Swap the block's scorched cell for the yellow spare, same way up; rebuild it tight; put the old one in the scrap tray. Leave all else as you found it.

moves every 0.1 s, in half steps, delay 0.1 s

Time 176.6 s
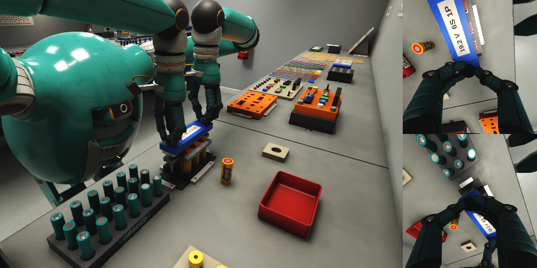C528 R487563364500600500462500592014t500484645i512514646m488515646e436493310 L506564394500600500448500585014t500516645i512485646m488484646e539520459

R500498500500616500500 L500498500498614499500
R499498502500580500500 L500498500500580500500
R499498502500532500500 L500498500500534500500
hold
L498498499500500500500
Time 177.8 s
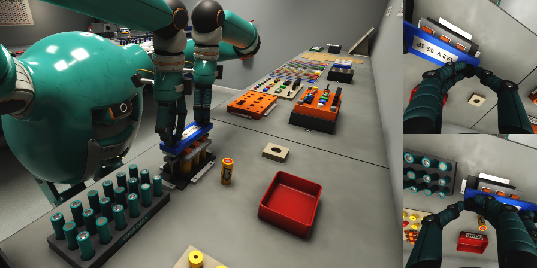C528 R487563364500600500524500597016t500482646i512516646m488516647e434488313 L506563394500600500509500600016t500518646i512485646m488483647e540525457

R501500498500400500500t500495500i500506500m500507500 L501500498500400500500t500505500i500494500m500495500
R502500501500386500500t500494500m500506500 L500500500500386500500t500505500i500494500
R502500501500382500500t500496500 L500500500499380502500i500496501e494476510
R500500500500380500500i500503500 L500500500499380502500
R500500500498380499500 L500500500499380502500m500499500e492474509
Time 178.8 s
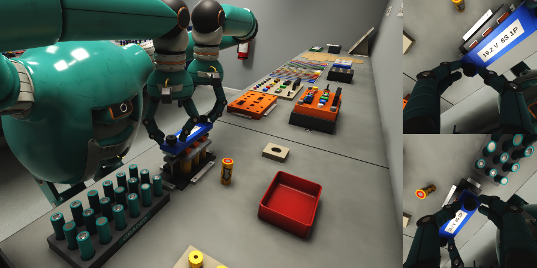C528 R488562364500600500402500482031t500476646i512523646m488523647e440504305 L506563394500600500406500466030t500524645i512477646m488477647e537513461

R499500502500380500500 L500500500499380502500
R500502500500384500500e504514495 L501502498499384502500
R500500500501384498500 L501500498500386500500e488474505
R499500502501384498500 L500500500500384500500
R498500499498384499500e510522495 L500498500500382500500
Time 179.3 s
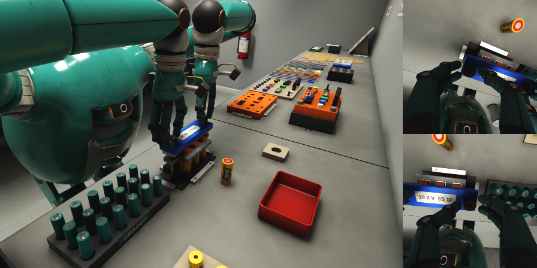C528 R488562364500600500473500404031t500476646i512523646m488523647e443509304 L506563394500600500488500401030t500524645i512477646m488477647e534507463

R500500500498382499500 L502500501500382500500
R500500500500380500500 L502500501500382500500
R500502500500380500500e508524497 L502502501499380502500e486476507
R498502499500380500500 L500500500499380502500
R498500499500380500500 L499500502500380500500
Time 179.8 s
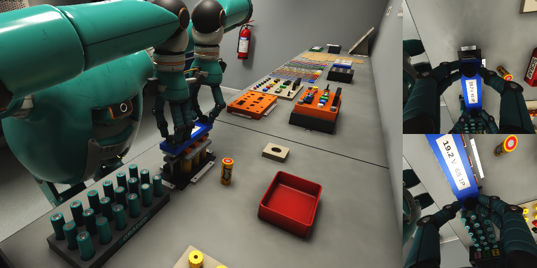C528 R487562364500600500574500433031t500476646i512523646m488523647e445516303 L507563394500600500584500445030t500524645i512477646m488477647e531500464

R500500500500382500500e508524497 L500500500500380500500
R500502500500382500500 L500500500500382500500e482472503
R500502500500384500500 L502500501499384502500
R501500498500406500500 L500500500499406502500
R500500500500432500500 L500500500500432500500
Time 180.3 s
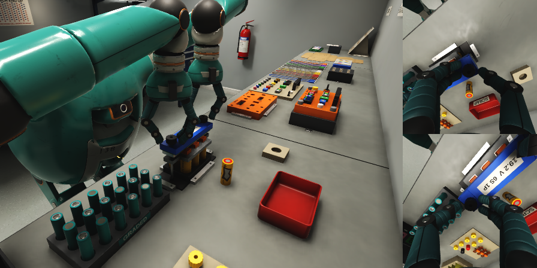C528 R487563364500600500593500537031t500476646i512523646m488523647e448523302 L507563394500600500586500551030t500524645i512477646m488477647e527494465

R500500500500462500500 L500500500500462500500
L500500500
hold
hold
Rt500504500i500497500m500496500 Lt500497500i500503500m500503500
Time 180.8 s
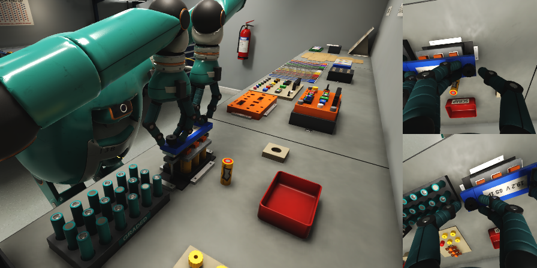C528 R487563364500600500577500564031t500476646i512523646m488523647e449526303 L507563394500600500565500576030t500524645i512477646m488477647e526492465

Rt500505500i500495500m500495500 L500500500500502500500t500495500i500505500m500505500
R500500500500502500500t500505500m500495500 Lm500505500
R500500500500504500500t500505500i500495500m500495500e496492499 L500500500500504500500t500495500i500505500m500505500
R500500500500508500500t500505500i500495500m500495500 L500500500500508500500t500495500i500505500m500505500
R500500500500516500500t500504499i500497499m500497499 L500500500500518500500t500497499i500502499m500503499
R500502500500538500500t500513494i500491496m500491496 L500500500500538500500t500488495i500510496m500510496
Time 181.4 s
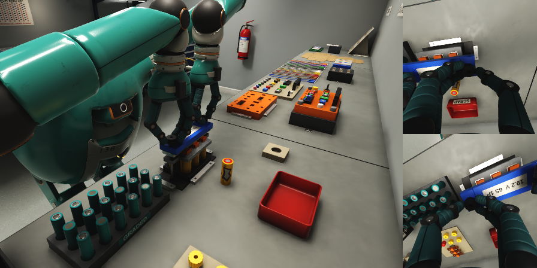C528 R487562364500600500579500562018t500482646i512517647m488517647e449524303 L507563394500600499568500574018t500518645i512482647m488483647e526492465

R500500500500562500500t500521490i500485494m500485494 L500500500501562498500t500479489i500517493m500517493
R499500502500588500500m500486494 L500500500501588498500t500477489i500518493m500518493e510514498
R500498503500608500500t500521490i500484494m500485494e487470500 L498498499500608500500t500477488i500518492m500519492
R502498501500618500500 L500498500500616500500i500517493
R502498501500618500500 L500500500501618498500
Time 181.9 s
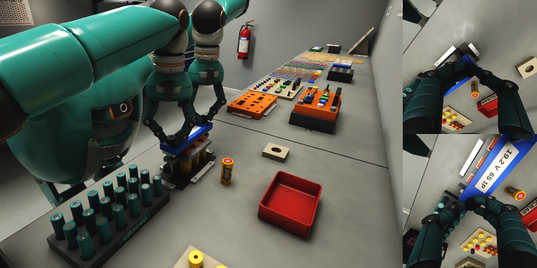C528 R487563364500600500600500500013t500485645i512515646m488514645e447520302 L507564394500600500599500516013t500516644i512485645m488485646e529496465

R502498501500618500500t500520490m500487495 L498500499501620498500t500477489m500518493e512520495
R501498498500620500500 L497498500501620498500
R501498498500620500500e487472502 L499498502500620500500
R501498498500620500500 L500500500500618500500
R501498498500620500500t500519491i500486494m500488495e488472505 L502500501501620498500t500478490i500515494m500517493e511520496
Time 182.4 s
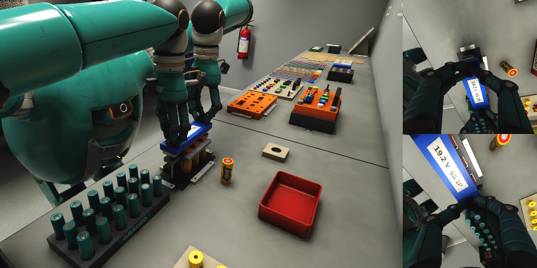C528 R487563364500600500545500410013t500484645i512515646m488513645e444514303 L506564394500600500558500418013t500516644i512486645m488485646e532503463

R501498498499618502500 L500500503501618498500
R500498497499620502500e489472507 L502500501501620498500t500480490i500513495m500515493
R500498497500620500500 L502500501500618500500m500515494
R498498496500620500500 L502498501500620500500t500481491i500512496m500514495e508520499
R498498496502620501500e488474508 L500498503500620497500
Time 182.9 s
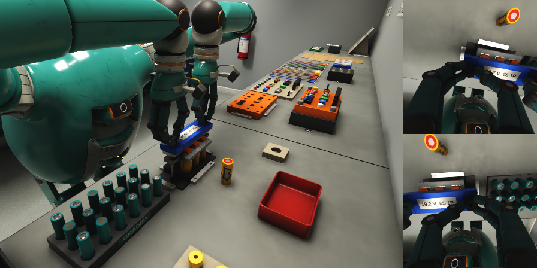C528 R488563365500600500438500421013t500484645i512515645m488513645e442507305 L506564394500600500452500412013t500516645i512486645m488486646e535509462

R498498496500620503500 L500500503500620497500m500513494
R498498496499620502500e487470510 L500500503501618498500i500512495
R498498496499618502500 L502500504500618500500t500482492m500512495
R497498497500620500500 L502500504500620500500t500483492i500511495e507522498
R497498497500620500500 L503500503501620498500t500482492
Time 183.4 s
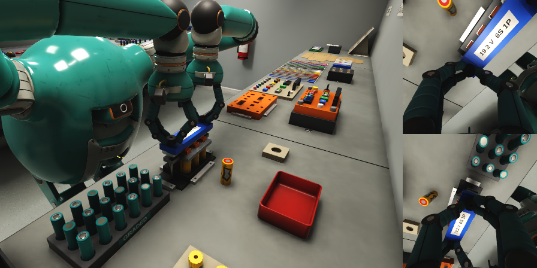C528 R488563364500600500402500521013t500484645i512515645m488514645e439500307 L506564394500600499400500505014t500516645i512485646m488486646e538516460

R497498497499620502500e488470514 L502500501501620498500
R498498499500620503500 L502500501501620498500
R498498499502618501500e486470517 L502500501500620500500e505520494
R498498499500620500500 L502500501500620500500i500513495m500513495
R500498500500610500500 L502498501498610499500
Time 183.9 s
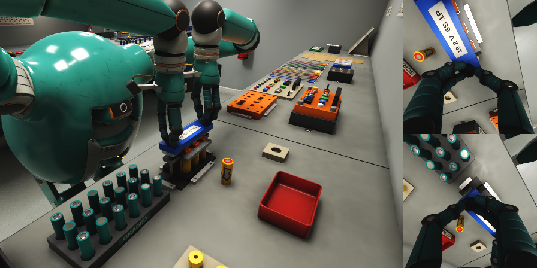C528 R487563364500600500477500597013t500484645i512515646m488514645e436493311 L506564394500600500462500592014t500516645i512485646m488485646e539522458

R500498500500570500500 L500500500498570499500
R500498500500526500500 L500500500500526500500
hold
R502498501
hold
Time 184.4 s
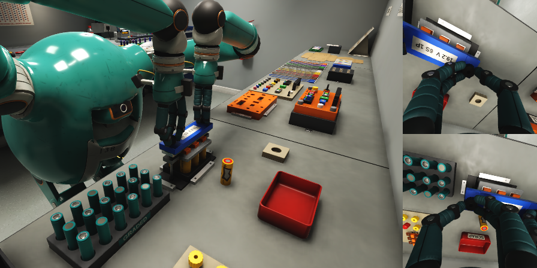C528 R487563364500600500530500596013t500484645i512515646m488514645e434489313 L507564394500600500514500599013t500516645i512485646m488485646e540525458

hold
R502498501500498500500t500510496i500492498m500494498 Lt500491497i500506498m500507498
R502498501500496500500t500501500i500499500m500499500 L498498499500496500500t500499500i500501500m500501500
R502498501500484500500t500498500i500501500m500502500 L500498500500484500500t500501500i500499500m500499500
R500498500500468500500t500498500i500503500m500503500 L500500500500468500500t500502500i500497500m500497500e498486506
R500498500500434500500t500497500i500504500m500504500 L500500500500432500500t500503499i500496499m500496499
R500498500500400500500t500495500i500505500m500506500 L500500500500400500500t500505500i500494500m500494500
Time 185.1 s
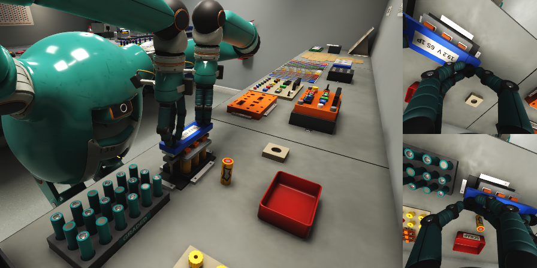C528 R487563364500600500517500599018t500482645i512518646m488515646e435490312 L507564394500600500501500600018t500518645i512483646m488483647e540524458

R500502500500384500500t500495500m500506500e507526485 L498500499502386501500t500506500e498478506
R500500500498380499500 L500498500502382501500t500504500
R499500502498380499500 L500498500500380500500t500502500
R500500500500382500500 L500500500499380502500e492474509
R500500500500380500500i500501500 L500500500499380502500
